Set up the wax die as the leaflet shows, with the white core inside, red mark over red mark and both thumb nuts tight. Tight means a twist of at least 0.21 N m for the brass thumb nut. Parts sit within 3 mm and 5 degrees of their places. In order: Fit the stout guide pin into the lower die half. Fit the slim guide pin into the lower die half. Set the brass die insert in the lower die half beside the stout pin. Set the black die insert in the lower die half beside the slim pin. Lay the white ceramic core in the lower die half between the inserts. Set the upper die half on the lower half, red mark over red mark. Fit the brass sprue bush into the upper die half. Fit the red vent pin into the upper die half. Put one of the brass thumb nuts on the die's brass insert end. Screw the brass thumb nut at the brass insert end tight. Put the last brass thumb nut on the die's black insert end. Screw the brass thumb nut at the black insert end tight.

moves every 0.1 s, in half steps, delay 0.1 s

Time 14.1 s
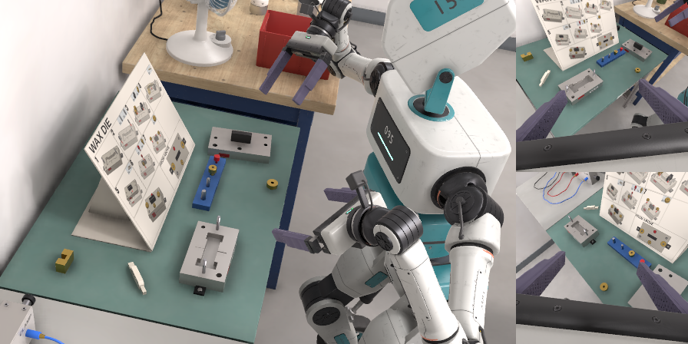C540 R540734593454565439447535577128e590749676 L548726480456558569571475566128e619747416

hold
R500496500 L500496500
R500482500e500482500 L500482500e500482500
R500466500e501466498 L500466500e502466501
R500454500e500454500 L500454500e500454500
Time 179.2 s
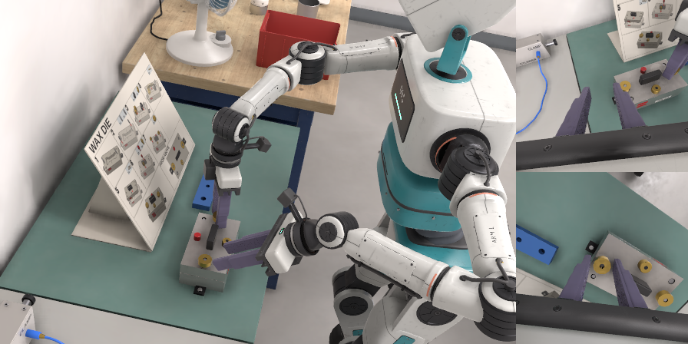C540 R510779527500600500532500405039e552706589 L512754474429565528537501593040e620700411

R500500500500462500500
hold
hold
R500500500500500500461
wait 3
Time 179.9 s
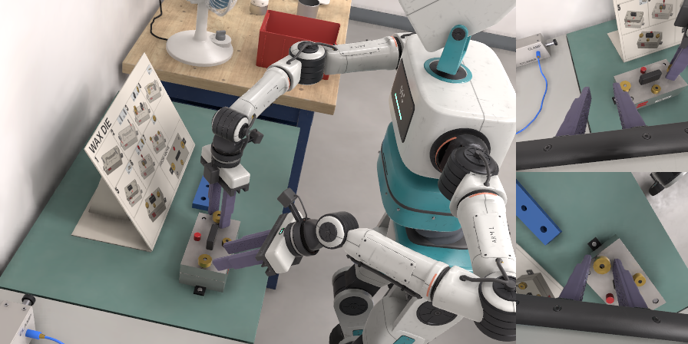C540 R510779527500600500556500417039e552706589 L512754474429565528537501593040e620700411

hold
hold
hold
hold
R500500500500544500500
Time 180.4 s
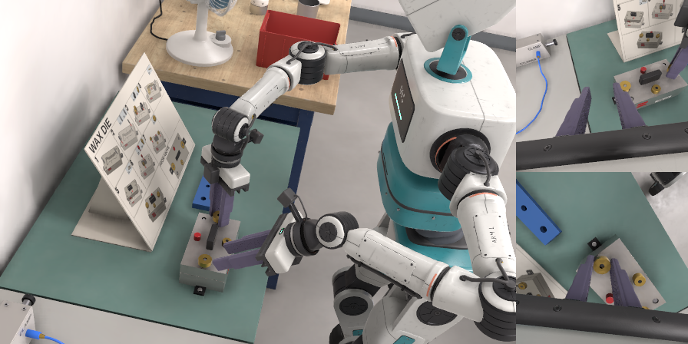C540 R510779527500600500556499417029e552706589 L512754474429565528537501593040e620700411

R500502500500588500500
R500502500500604500500
R500502500501606498500e502508497
R500502500501606498500
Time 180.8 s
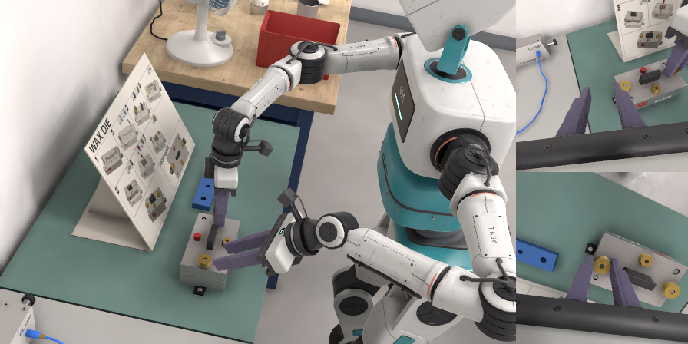C540 R510779527500600500497500400029e552706590 L512754474429564528537501593040e620700411

R500502500500606500500
R500502500500604500500
R500502500500604500500
R500502500500606500500
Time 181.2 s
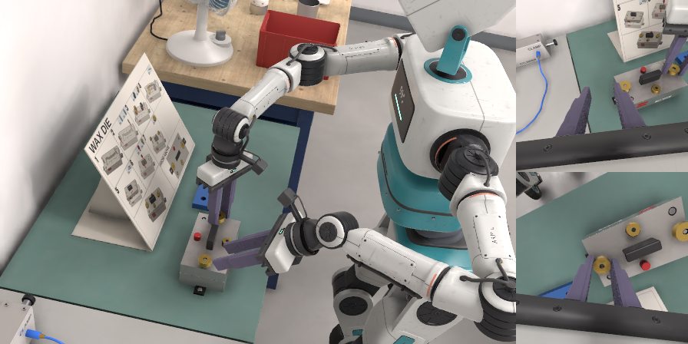C540 R510779527500600500427500432029e552707589 L512754474429564528537501593040e620700411

R500502500500606500500
R500502500501606498500
R500502500501606498500
R502502501500604500500
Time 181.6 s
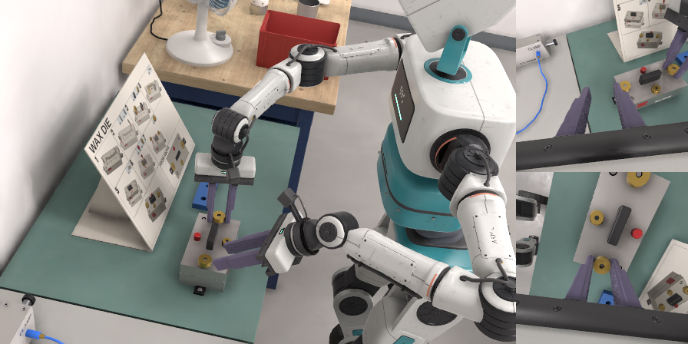C540 R510779527500600500400500505029e552707589 L512754474429564528537501593040e620700411

R502502501500604500500
R502502501500606500500
R502502501500606500500
R502502501500606500500e500510497
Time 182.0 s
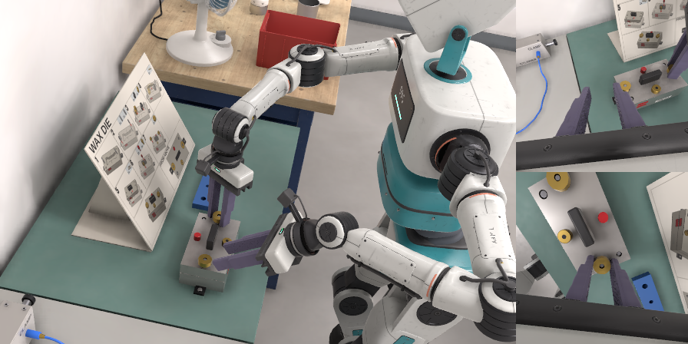C540 R510779527500600500434500575029e552707589 L512754474429565528537501593040e620700411

R502502501501606498500
R502502501500604500500
R502502501500604500500
R502502501501606498500
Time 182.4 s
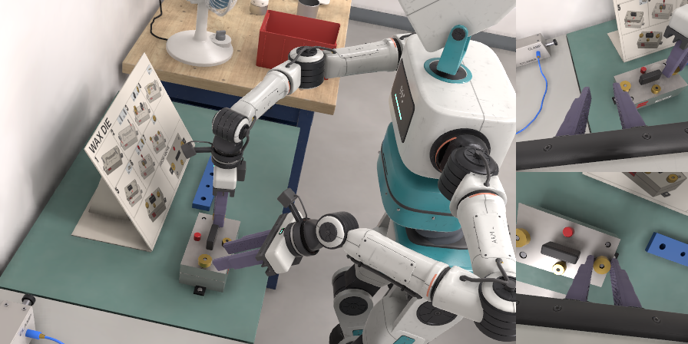C540 R510779527499600500507500600029e552709589 L512754474429565528537501593040e620700411

R503502500501606498500
R503502500500606500500
R501502498500604500500
R501502498500604500500
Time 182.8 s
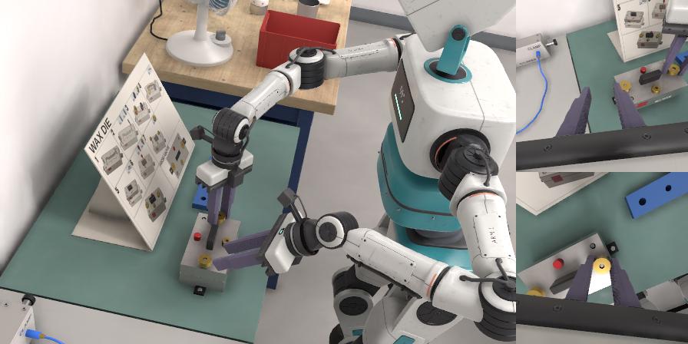C540 R510779527500600500577500564029e552709589 L512754474429565528537501593040e620700411

R501502498500606500500
R501502498498606499500
R501502498498598499500
R500502500500560500500
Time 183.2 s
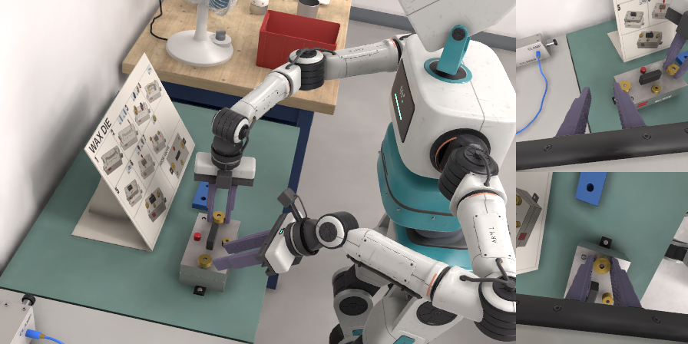C540 R510779527500600500600500491029e553710589 L512754474429565528537501593040e620700411

R500502500500522500500
hold
hold
R500502500500500500510
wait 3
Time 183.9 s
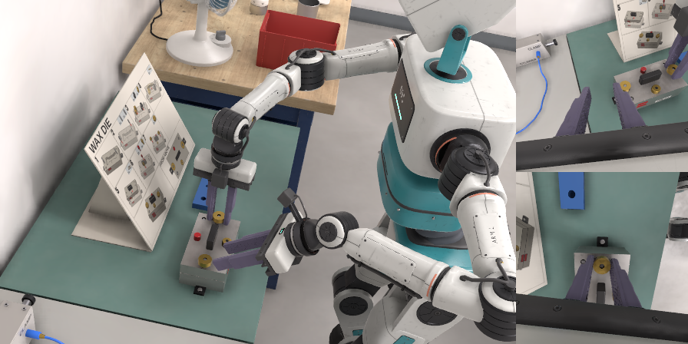C540 R510779527500600500596500473029e553710589 L512754474429565528537501593040e620700411

hold
hold
R500498500500492500500
R500498500500454500500
